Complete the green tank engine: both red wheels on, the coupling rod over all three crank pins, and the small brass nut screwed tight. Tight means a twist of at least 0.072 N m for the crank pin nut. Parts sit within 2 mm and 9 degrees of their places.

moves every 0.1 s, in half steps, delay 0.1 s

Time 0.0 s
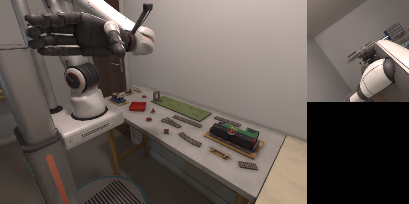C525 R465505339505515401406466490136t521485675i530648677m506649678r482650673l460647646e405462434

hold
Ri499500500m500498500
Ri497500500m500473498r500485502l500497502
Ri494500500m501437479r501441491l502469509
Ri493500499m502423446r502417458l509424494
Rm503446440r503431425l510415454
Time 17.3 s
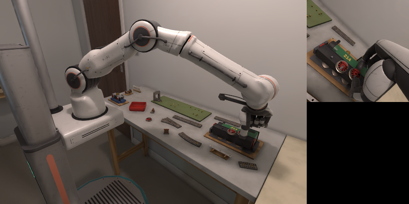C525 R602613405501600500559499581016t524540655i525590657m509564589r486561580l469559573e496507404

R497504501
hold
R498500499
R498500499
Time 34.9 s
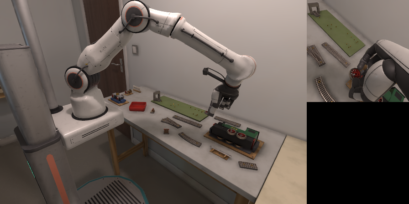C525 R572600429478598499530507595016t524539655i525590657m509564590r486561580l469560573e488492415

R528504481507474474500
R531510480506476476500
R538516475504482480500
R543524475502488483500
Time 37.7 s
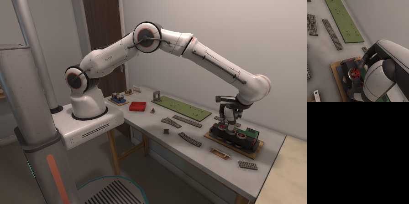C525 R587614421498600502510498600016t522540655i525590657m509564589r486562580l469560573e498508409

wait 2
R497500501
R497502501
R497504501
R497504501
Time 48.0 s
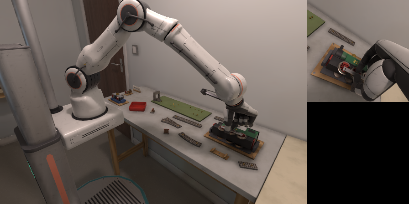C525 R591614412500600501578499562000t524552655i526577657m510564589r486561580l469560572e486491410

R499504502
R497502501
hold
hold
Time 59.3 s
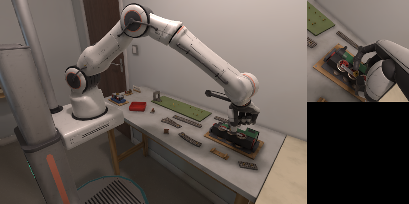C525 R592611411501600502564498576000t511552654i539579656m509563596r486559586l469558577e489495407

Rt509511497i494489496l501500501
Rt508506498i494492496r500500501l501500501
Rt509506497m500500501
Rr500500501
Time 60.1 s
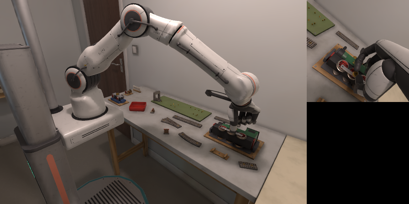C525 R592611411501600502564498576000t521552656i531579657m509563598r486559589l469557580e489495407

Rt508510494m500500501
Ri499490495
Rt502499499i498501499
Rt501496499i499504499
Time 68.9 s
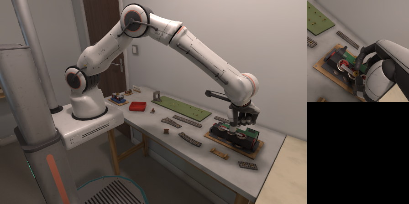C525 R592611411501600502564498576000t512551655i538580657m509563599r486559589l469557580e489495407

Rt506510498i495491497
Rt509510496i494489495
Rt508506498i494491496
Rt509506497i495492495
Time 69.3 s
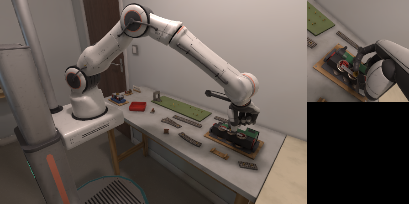C525 R592611411501600502564498576000t514556655i538576657m509563599r486559589l469557580e489495407

Rt509506497i494492495
Rt510507496
Rt510507495i494492494
R496502500t510508495
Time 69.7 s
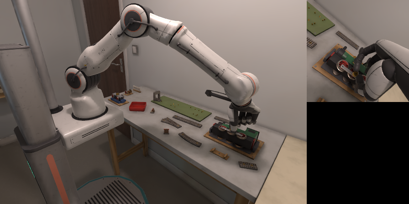C525 R592611411501600502564498576000t518553656i533579658m509563599r486559589l469557580e489495407

Rt510509494i495491494
Rt508510494
hold
Rt502499498i498501499
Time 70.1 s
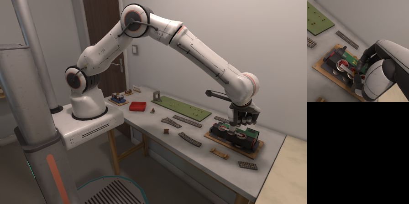C525 R592611411501600502564498576000t524551656i527580657m509563599r486559589l469557580e489495407

Rt501496499i498504499
Rt500495499i499505499
Rt496496500i503504500
Rt491500500i509500500
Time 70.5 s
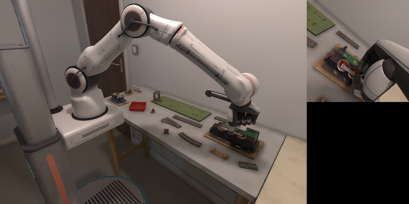C525 R592612411501600502564498576005t525547654i526584656m509563599r486559589l469557580e489495407

Rt488505500i512496500
Rt489507500i509494500
Rt496507500i504493500
Rt503509499i497492498
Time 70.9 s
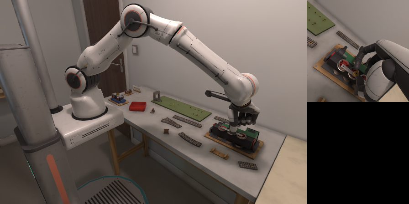C525 R592611411501600502564498576000t511553654i539578656m509563599r486559589l469557580e489495407

Rt508510497i494490496
Rt509507498i494491496
hold
Rt509506497i494492495
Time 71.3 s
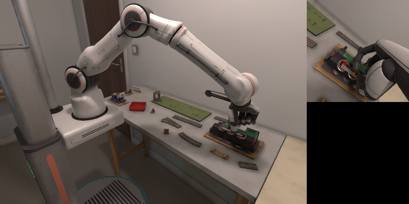C525 R592611411501600502564498576000t514556655i537577657m509563599r486559589l469557580e489495407

Rt509506496
Rt510507495i494492494
Rt510508495i495491494
Rt510509494i495491494
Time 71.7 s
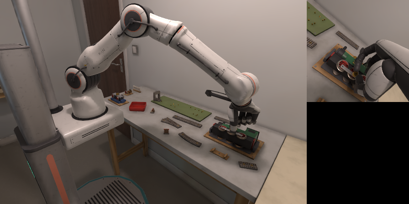C525 R592611411501600502564498576000t518552656i532579657m509563599r486559589l469557580e489495407

Rt509510494
Ri499491495
Rt502500498i499501499
Rt501497499i499503499
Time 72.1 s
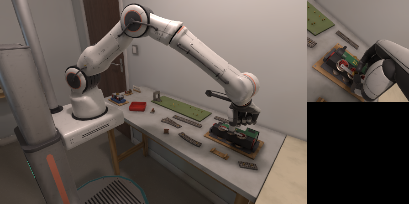C525 R592611410501600502564498576000t525551655i526580657m509563599r486559589l469557580e489495407

Rt500495499i499505499
Rt498495500i501504500
Rt493499500i507501500
Rt488503500i511497500
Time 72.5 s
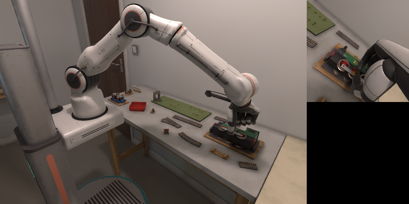C525 R592611411501600502564498576006t523546654i528584656m509563599r486559589l469557580e489495407

Rt488506500i511494500
Rt493507500i506494500
Rt501508499i500493499
Rt507510498i495491497
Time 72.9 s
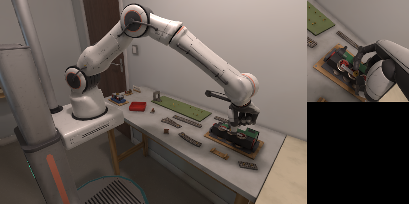C525 R592611411501600502564498576000t512554654i538577656m509563599r486559589l469557580e489495407

Rt508510497i493490496
Rt508506498i494492496
Rt509506497
Rt509506496i495492494
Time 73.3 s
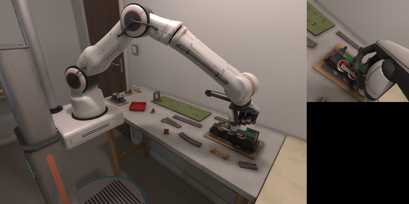C525 R592611411501600502564498576000t514555655i536577658m509563599r486559589l469557580e489495407

Rt509507496i494492494
Rt510508495
Rt510509494i495491494
Rt509510494
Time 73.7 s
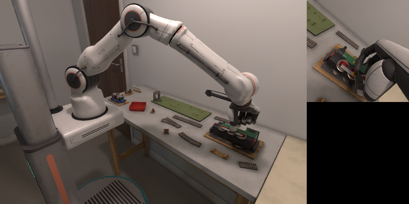C525 R592611411501600502564498576000t520552656i531579657m509563599r486559589l469557580e489495407

Rt507510494
Rt506511494i500491495
Rt502498499i499502500
Rt501495499i499505500
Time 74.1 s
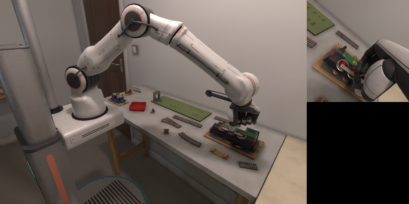C525 R592611410501600502564498576000t525551655i526580657m509563599r486559589l469557580e489495407

Ri500505499
Rt495497500i504503500
Rt490502500i510499500
Rt487505500i512495500
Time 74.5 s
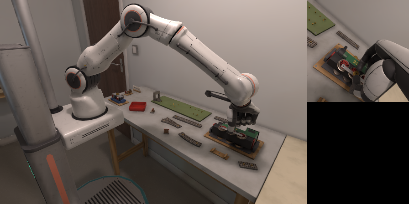C525 R592611411501600502564498576005t521547655i531584657m509563599r486559589l469557580e489495407

Rt490507500i508494500
Rt497507499i502493499
Rt504509498i496491497
Rt508510497i493489496
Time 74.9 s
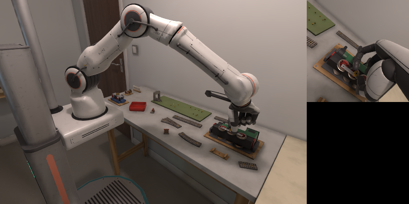C525 R592611411501600502564498576000t513556654i538576656m509563599r486559589l469557580e489495407

Rt508506498i494491496
Rt509506498i495492496
Rt509506497
Rt509507496i494492494
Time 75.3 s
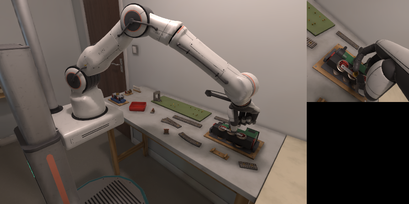C525 R592611411501600502564498576000t515555655i536577658m509563599r486559589l469557580e489495407

Rt510507495
Rt510508495i494492494
Rt510509494
Rt508510494i497491494
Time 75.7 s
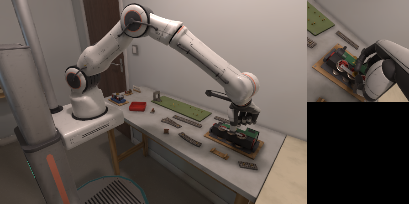C525 R592611411501600502564498576000t522551656i528580657m509563599r486559589l469557580e489495407

R495502502t507511494
Rt503499499i499501500
Rt501496499i499504500
Rt501495499i500505500
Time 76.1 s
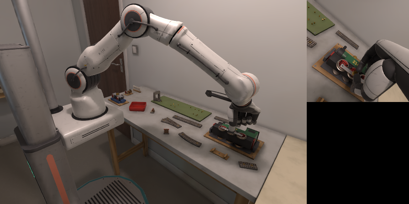C525 R592611411501600502564498576000t526550655i526581657m509563599r486559589l469557580e489495407

Rt497496500i502504500
Rt492500500i508500500
Rt487504500i511496500
Rt488506500i510494500
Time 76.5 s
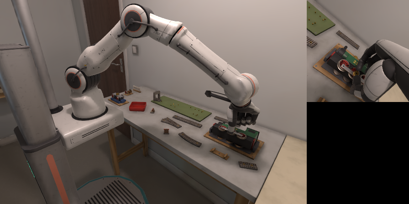C525 R592612411501600502564498576003t518548654i534583657m509563599r486559589l469557580e489495407

Rt494507499i505494499
Rt502508499i498492498
Rt508510498i494490496
Rt508510497i493490495
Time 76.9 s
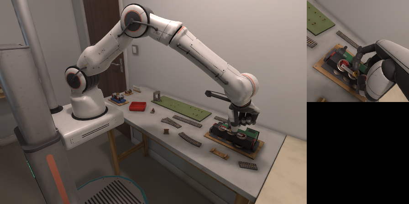C525 R592611411501600502564498576000t513556654i538576656m509563599r486559589l469557580e489495407

Rt509506498i495492496
Ri495492495
Rt510506496
Rt510507496i495492494
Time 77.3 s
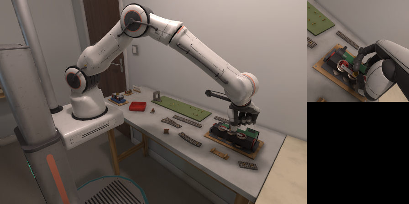C525 R592611411501600502564498576000t515555656i535578658m509563599r486559589l469557580e489495407

Rt510508495i495492494
Rt510509494i495491494
Rt509509494i495490494
Rt507510494i497490494
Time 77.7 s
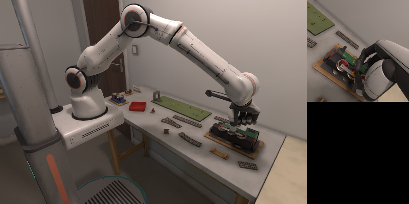C525 R592611411501600502564498576000t523551656i528580657m509563599r486559589l469557580e489495407

Ri500491495
Rt502498499i500503500
Rt501495499i500505499
Rt499495500i501505500
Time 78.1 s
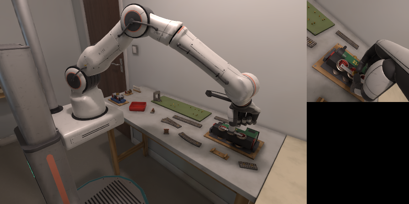C525 R592611410501600502564498576000t526551654i526581656m509563599r486559589l469557580e489495407

Rt493497500i505502500
Rt489502500i510498500
Rt487505500i511495500
Rt492507500i507494500
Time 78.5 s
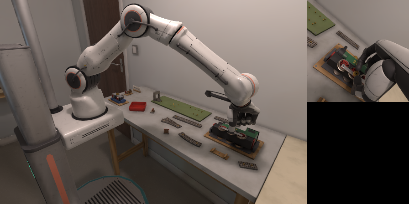C525 R592612411501600502564498576003t517548655i534583656m509563599r486559589l469557580e489495407

Rt499508499i501493499
Rt506510498i496491497
Rt508510497i493489496
Rt508506498i494492496
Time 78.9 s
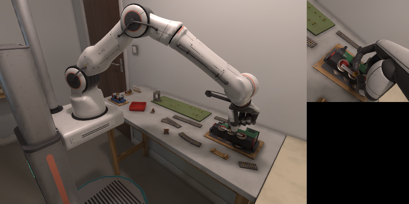C525 R592611411501600502564498576000t514557654i538576656m509563599r486559589l469557580e489495407

Rt509506497
Rt509506496i495492494
Rt510507496i495492494
Rt510507495i495492494
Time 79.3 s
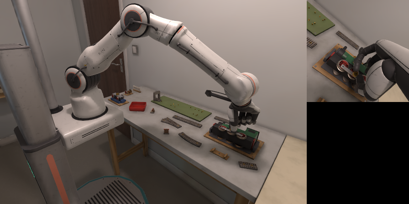C525 R592611411501600502564498576000t516554655i534578657m509563599r486559589l469557580e489495407

R496502500t510508495i495491494
Rt509509494i496491494
Rt508510494
Ri500491495
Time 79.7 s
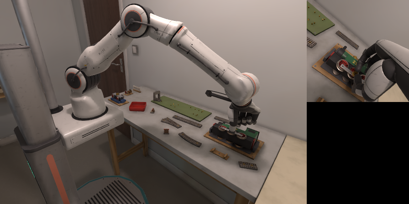C525 R592611411501600502564498576000t523551656i528580657m509563599r486559589l469557580e489495407

Rt502499499i498501500
Rt501496499i499504500
Rt500495499i499505499
Rt496496500i503504500
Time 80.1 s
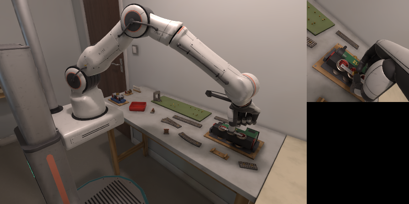C525 R592612411501600502564498576004t526548654i526583656m509563599r486559589l469557580e489495407

Rt491500500i509500500
Rt488505500i512496500
Rt489507500i509494500
Rt495507499i503493499
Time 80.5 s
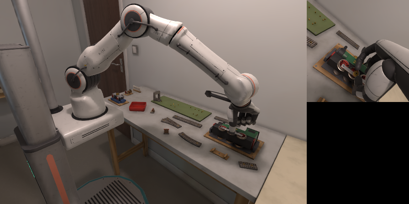C525 R592612411501600502564498576000t513551654i538581656m509563599r486559589l469557580e489495407

Rt503509499i497491498
Rt508510497i494490496
Rt509507498i494491496
hold
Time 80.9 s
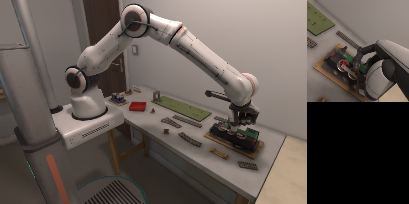C525 R592611411501600502564498576000t513556654i537576657m509563599r486559589l469557580e489495407

Rt509506497i494492495
Rt509506496
Rt510507496i494492494
Rt510508495
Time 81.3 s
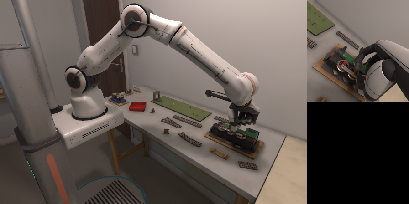C525 R592611411501600502564498576000t517553656i533579658m509563599r486559589l469557580e489495407

Rt510509494i496491494
Rt508510494
Rt507510494i498490494
Rt503500499i498501500
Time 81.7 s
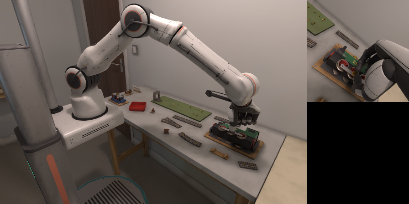C525 R592611411501600502564498576000t523551656i527580657m509563599r486559589l469557580e489495407

Rt502497499i499503500
Rt501495499i500505499
Rt498495500i502504500
Rt493499500i507501500
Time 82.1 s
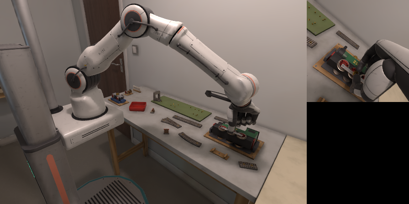C525 R592612411501600502564498576004t526548654i526583656m509563599r486559589l469557580e489495407

Rt488503500i511497500
Rt488506500i511495500
Rt493507500i506494500
Rt500508499i499493498
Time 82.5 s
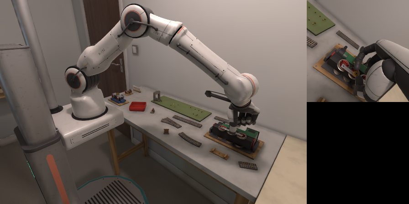C525 R592612411501600502564498576000t512552655i539579657m509563599r486559589l469557580e489495407

Rt506510497i494490496
Rt508510497i493490496
Rt508506498i494492496
Rt509506497
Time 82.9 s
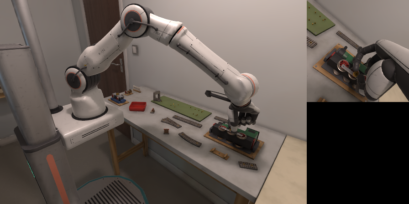C525 R592611411501600502564498576000t514556655i536577658m509563599r486559589l469557580e489495407

Rt509506496
Rt509507496i495492494
Rt510508495i495492494
Rt511508495i495492494
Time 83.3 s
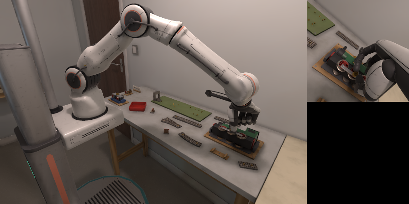C525 R592611411501600502564498576000t518552656i532579657m509563599r486559589l469557580e489495407

Ri496491494
Rt507510494
Rt506511494
Rt502498499i499502500
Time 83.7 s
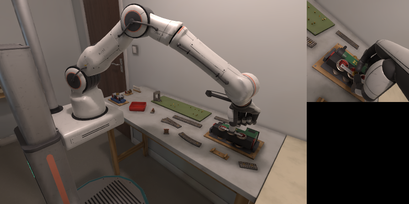C525 R592611410501600502564498576000t525551656i527580657m509563599r486559589l469557580e489495407

Rt501495499i499505500
Rt500495499
Rt495497500i504503500
Rt490501500i509498500
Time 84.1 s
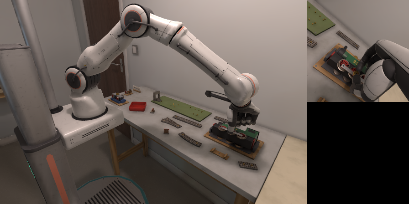C525 R592612411501600502564498576006t524547654i527585657m509563599r486559589l469557580e489495407

Rt487505500i512495500
Rt490507500i508494500
Rt497507499i502493498
Rt505509498i496491497
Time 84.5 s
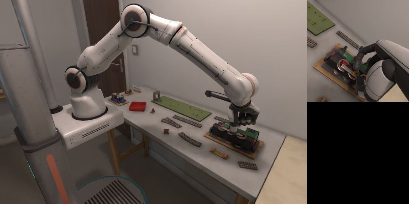C525 R592612411501600502564498576000t511552654i539579657m509563599r486559589l469557580e489495407

Rt509510497i494490496
Rt508506499
Rt509506498i495492495
Rt509506497i494492495
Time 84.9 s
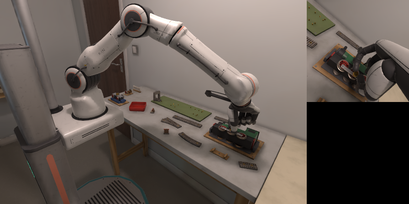C525 R592611411501600502564498576000t515555655i537577658m509563599r486559589l469557580e489495407

Rt509506496i494492494
Rt509507495i494492493
Rt510508495i495491494
R496502500t510509494i496491494
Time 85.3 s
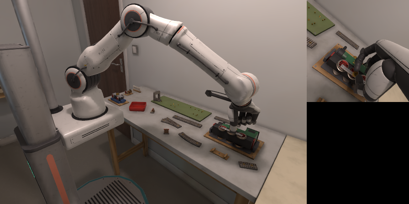C525 R592611411501600502564498576000t519552655i532579657m509563599r486559589l469557580e489495407

Ri497490494
Rt506511495i499491495
Rt502500499i499501500
Rt501497499i500504500
